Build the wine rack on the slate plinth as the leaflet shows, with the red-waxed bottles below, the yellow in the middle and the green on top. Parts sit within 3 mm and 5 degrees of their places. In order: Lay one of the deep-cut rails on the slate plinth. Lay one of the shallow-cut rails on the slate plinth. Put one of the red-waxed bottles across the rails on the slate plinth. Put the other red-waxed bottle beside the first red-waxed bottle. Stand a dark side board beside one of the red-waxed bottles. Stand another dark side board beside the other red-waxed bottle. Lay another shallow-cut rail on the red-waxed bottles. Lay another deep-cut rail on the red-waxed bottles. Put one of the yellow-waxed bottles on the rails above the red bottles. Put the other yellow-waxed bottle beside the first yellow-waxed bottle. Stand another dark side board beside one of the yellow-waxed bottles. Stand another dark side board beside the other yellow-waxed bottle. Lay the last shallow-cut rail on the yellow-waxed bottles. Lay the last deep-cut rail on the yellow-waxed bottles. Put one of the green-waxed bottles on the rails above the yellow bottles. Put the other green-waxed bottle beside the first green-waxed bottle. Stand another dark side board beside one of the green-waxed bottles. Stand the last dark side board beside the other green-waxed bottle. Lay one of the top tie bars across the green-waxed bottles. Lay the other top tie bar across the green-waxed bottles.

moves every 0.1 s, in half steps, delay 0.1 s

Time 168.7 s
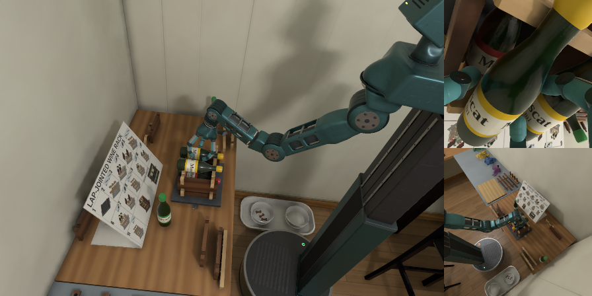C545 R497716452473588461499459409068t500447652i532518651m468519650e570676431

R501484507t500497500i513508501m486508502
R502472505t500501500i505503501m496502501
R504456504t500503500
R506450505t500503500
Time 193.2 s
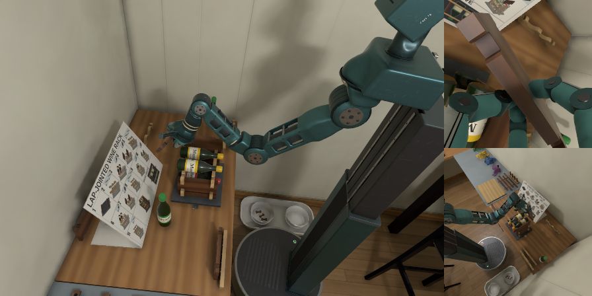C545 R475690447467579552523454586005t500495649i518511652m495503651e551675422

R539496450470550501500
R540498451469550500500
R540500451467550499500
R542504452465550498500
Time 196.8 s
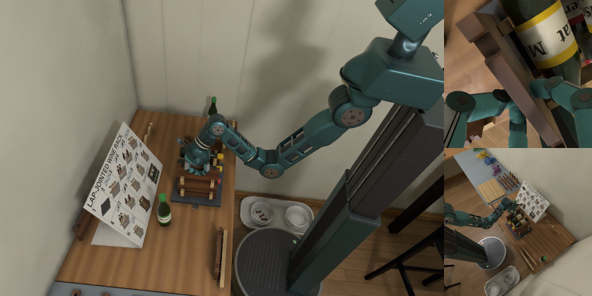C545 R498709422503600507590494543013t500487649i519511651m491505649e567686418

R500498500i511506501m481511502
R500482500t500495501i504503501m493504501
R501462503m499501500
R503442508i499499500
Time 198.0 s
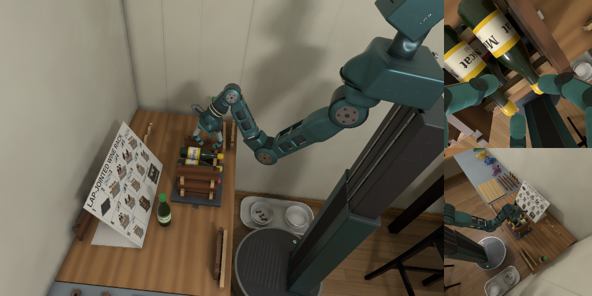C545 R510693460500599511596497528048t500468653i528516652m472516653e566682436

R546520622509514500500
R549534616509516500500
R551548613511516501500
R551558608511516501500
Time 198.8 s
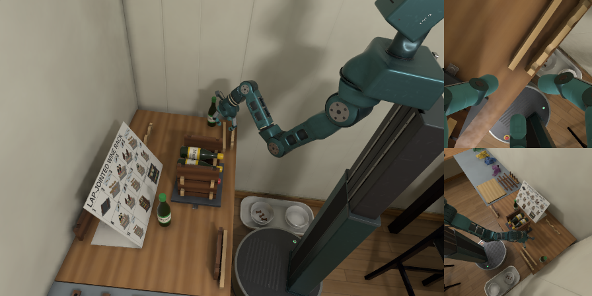C545 R529712505502597523600496506048t500468653i528516652m472516653e582685446

R548580591513514504500
R543582584512514504500
R536580572512512504500
R524568550510508503500
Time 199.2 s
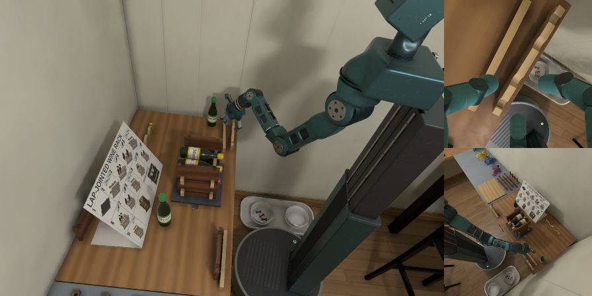C545 R539728523503595531600498495048t500468653i528516652m472516653e587686448

R514554530506504501500
R505530512504502502500
hold
hold
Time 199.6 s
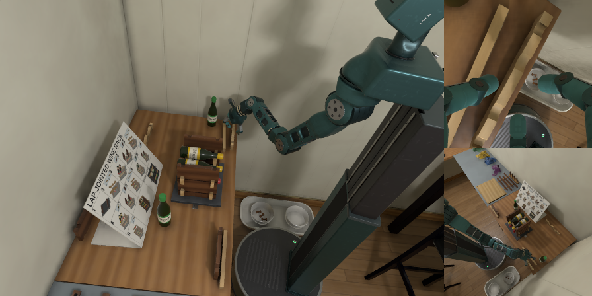C545 R542738529503594534600500492048t500468653i528516652m472516653e588686449

hold
R500500500
hold
R500510500t500506500i496498500m505497500
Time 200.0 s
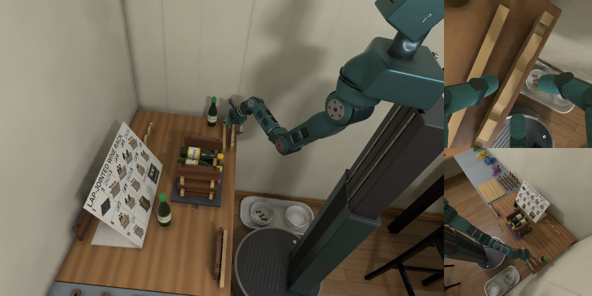C545 R542738529502594534600500492048t500468653i528516652m472516653e588686449

R499528502
R500542500t500506500i496498500
R500546500501500498500t500506500i496498500m505497500
R500542500t500506500i496498500m505497500
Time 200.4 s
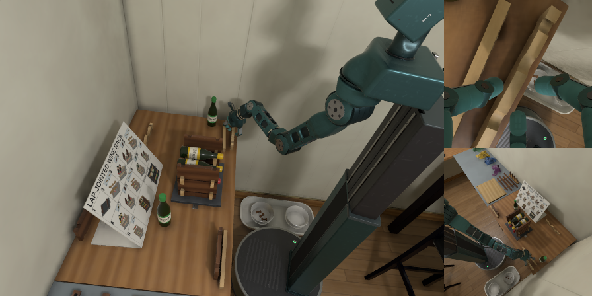C545 R542745529503594534600500492036t500475653i524514652m477513653e588685449

R498532499t500506500i496498500
R498520499t500506500i496498500m505497500
Rt500506500i496498500m505497500
Rt500506500i496498500m505497500
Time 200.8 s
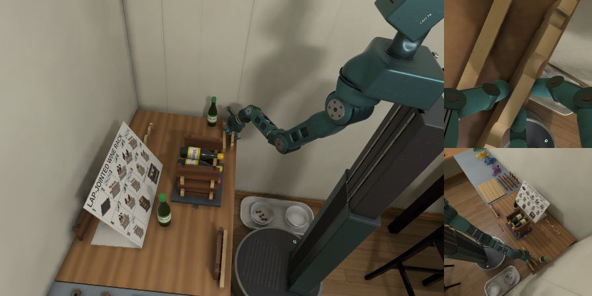C545 R542750529503594534600499492024t500482653i520511652m482510653e587685450

Rt500501499i496498500m501500499
Ri495497500m500500499
hold
Ri495497499
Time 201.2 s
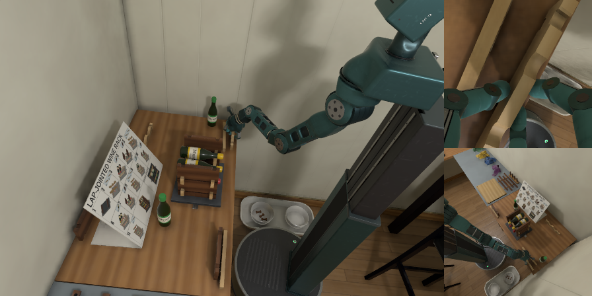C545 R542750529503594534600499492022t500481653i516510653m482510653e587685450

Ri497498499
Rt500514494i484491491m516491492
Rt500526485i470483478m530483479
Rt500535477i463478466m538478467
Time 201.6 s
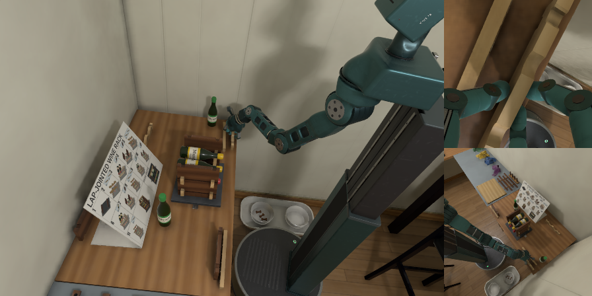C545 R542750529503594534600499492012t500481653i510506650m489506649e587685450

Rt500536475i468481471m530482474
Rt500537476i474484476m523485480
Ri475484477m522486480
Rt500538475i476484477m522485481
Ri476483478m521484481
Ri477482478m521484481
R500492500i477482478m520483482
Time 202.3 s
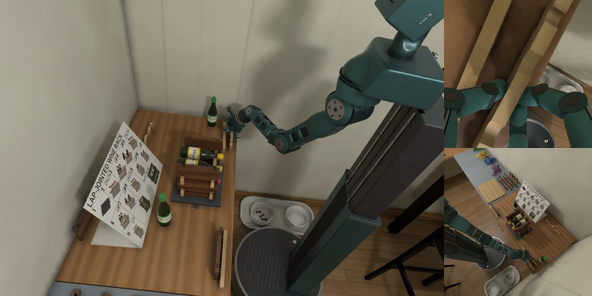C545 R542750529503594534600499492007t500479653i506503648m494504647e587685450

R500478500t500538474i478481478m520483481
R501460498i478481478m519482481
R501444494i478481478m519482482
R496430478i479480479m518482482
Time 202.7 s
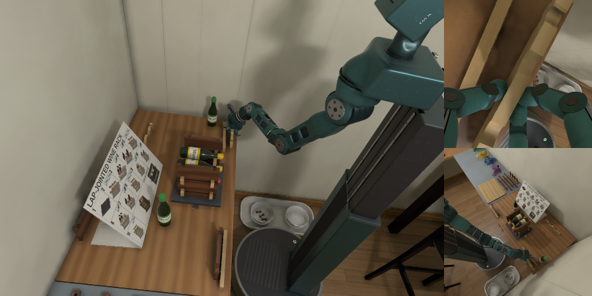C545 R542743529503594534600500492007t500479653i506503648m494504647e588686449

R492420453t500539473i479480478m518482482
R488418431498498499500i480480479m517482482
R485420414499498497500i480480479m517481483
R482424406i481479480m516481484
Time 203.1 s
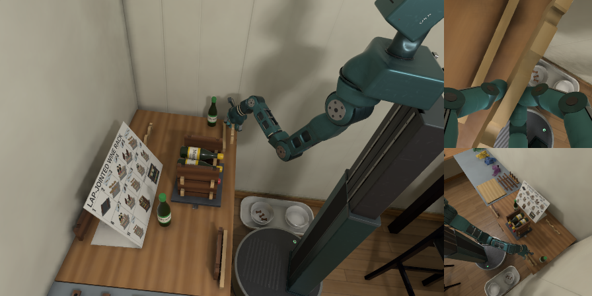C545 R540726516503594534600499493007t500479653i506503648m494504647e589689441

R482428402499500497500i481479480m516481484
R481430399t500539472i482479480m515481484
R481434399i482479480m515481484
R480434398498498499500i483479481m514481485
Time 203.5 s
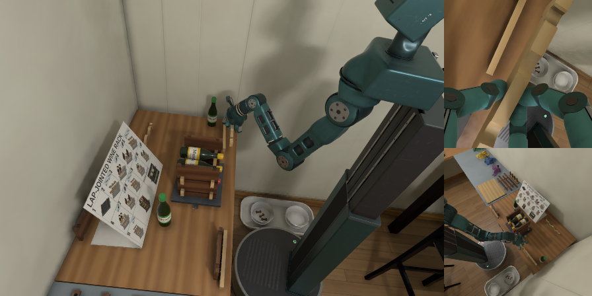C545 R536711495504594535600498493007t500479653i506503648m494504647e589692432

R478436397i483478481m514480485
R474438395t500540472i484478482m513480486
R472442396i484478482m513480486
R464448394499500502500i484478482m512480486
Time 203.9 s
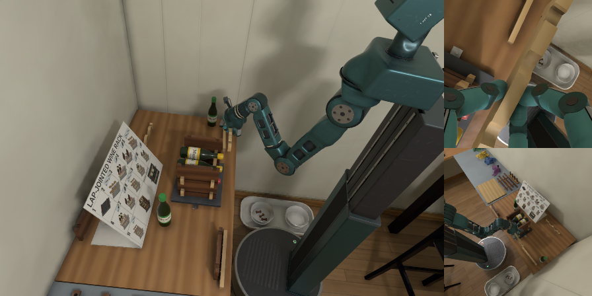C545 R531696471504594534600498494007t500479653i506503648m494504647e584692427

R455456394500500504500t500540471i485478482m512480486
R451470397499500506500i485477483m511480487
R452482404499500506500i486477483m510480487
R458500423500500504500i486477484m510479488
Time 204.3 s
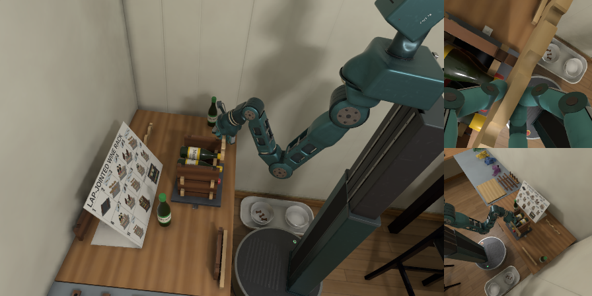C545 R522691452500594535600502494007t500479653i506503648m494504647e577691420

R469516446501500503500i487477484m509479488
R482520469t500540470i487477484m509479488
R493510487499500502500i487477484m509479488
Ri487477484m509479488
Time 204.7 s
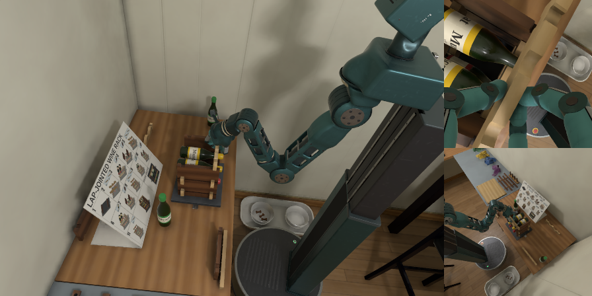C545 R517694444499594535600503494007t500479652i506503648m494504647e578691417

Ri487477484m509479488
Ri487477484m509479488
R499502502i487477484m509479488
R499506502499500497500i487477484m509479488
R501510503i487477484m509479488
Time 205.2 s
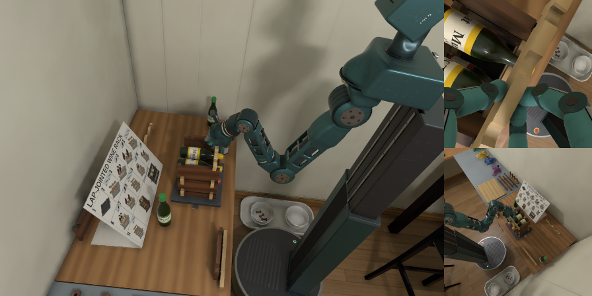C545 R517694444499594535600504494007t500479652i506503648m494504647e578691417

R499510502497500496500i487477484m509479488
R500510500i487477484m509479489
R500510500499502497500i487477484m509479489
R500512500i487477484m509479489
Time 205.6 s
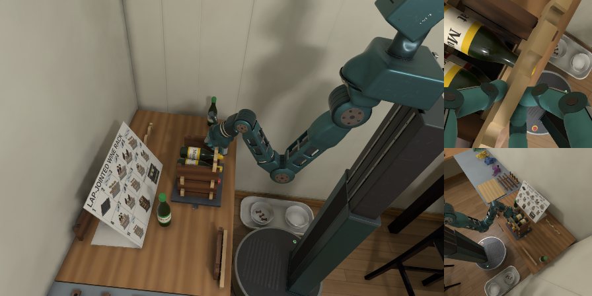C545 R517697444501594533600501493007t500479652i506503648m494504648e578691417

R500512500i487477484m509479488
R500512500i487477484m509479488
R500512500i487477484m509479488
R501512498i487477484m509479488
